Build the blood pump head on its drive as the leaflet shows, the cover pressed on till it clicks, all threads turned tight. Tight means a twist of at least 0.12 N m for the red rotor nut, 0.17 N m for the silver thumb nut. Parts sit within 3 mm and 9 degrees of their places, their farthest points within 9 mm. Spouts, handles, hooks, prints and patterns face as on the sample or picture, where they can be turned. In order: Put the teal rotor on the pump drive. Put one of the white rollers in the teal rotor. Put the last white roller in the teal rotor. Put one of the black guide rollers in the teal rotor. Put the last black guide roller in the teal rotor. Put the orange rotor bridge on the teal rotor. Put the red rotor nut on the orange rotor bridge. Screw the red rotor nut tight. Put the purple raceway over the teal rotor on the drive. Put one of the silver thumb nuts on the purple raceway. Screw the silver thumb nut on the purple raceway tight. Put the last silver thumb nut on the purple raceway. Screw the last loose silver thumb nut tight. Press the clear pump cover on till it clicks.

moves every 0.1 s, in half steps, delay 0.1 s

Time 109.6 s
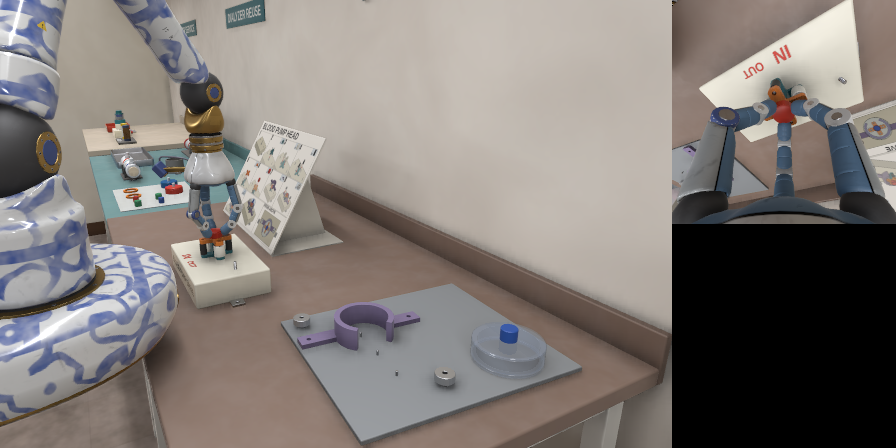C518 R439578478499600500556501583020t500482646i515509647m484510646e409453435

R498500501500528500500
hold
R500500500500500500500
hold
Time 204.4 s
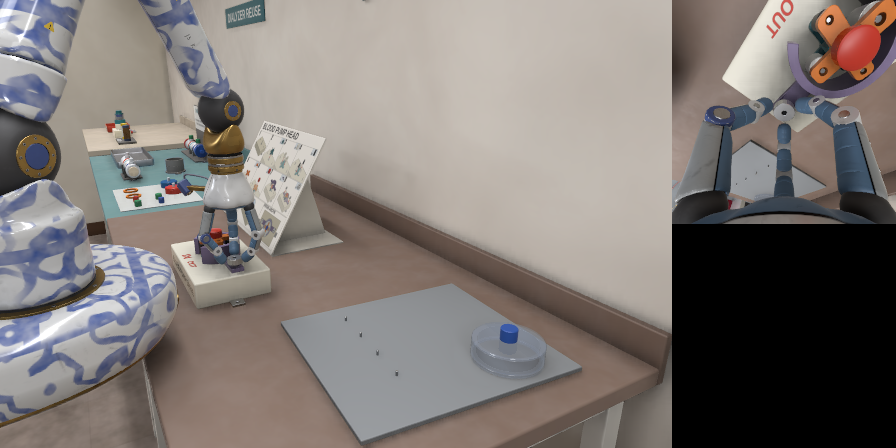C518 R451584461500600500575500566031t500477647i520512647m480512646e422452429

R500508500i496497500m504497500
Rt500506500i496497500m505497500
R500502500500502500500t500500499i496497500m505497500
R500500500500516500500t500506497i494496497m506496497
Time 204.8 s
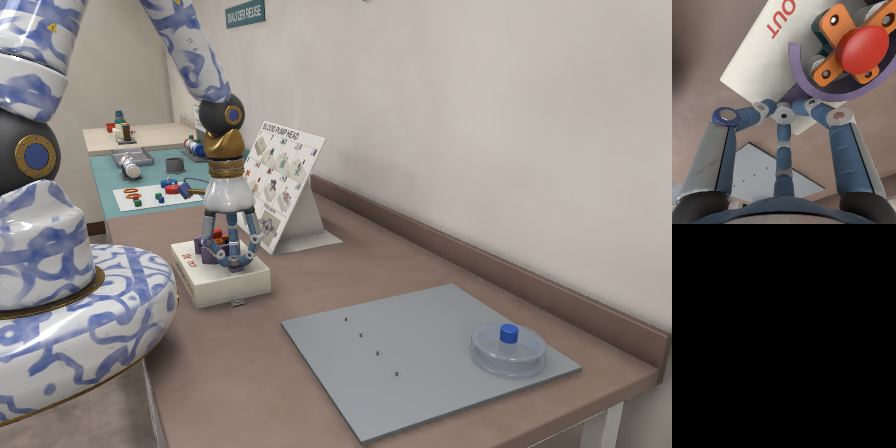C518 R451585461500600500576500565022t500481648i516510647m483510647e423453430

R500500500500530500500t500515493i483490490m517490490
R500500500500538500500t500523488i474485482m526485482
R500500500500538500500t500519490i478489486m521487486
R501500502500538500500t500517492i479491488m518487488
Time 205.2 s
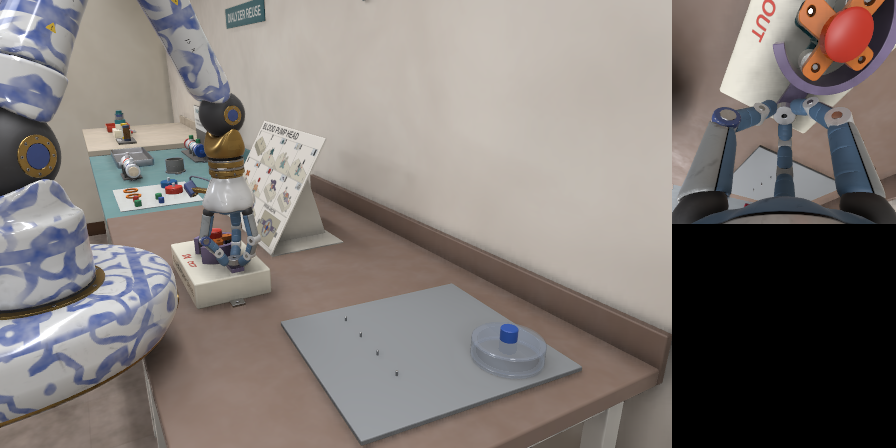C518 R451586461500600500588500548019t500483646i516507646m485511646e422453431

R501498502500540500500m517485488e485502510
R501498502500538500500t500517491i476493486m517483487
R500498500500538500500t500519490i473492484m520481485
R500498500500538500500t500522488i471491482m522480482
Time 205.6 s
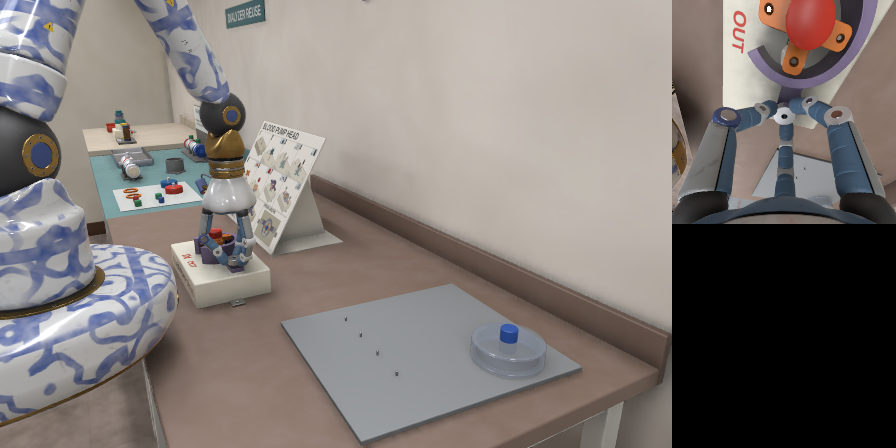C518 R451586461499600500597501523018t500483646i516505646m486512646e420453433

R500498500499540498500t500522487i470491480m523478481
R500498500499540498500i469491480
R500498500502536499500i469492480m522477481
R502498499502524499500
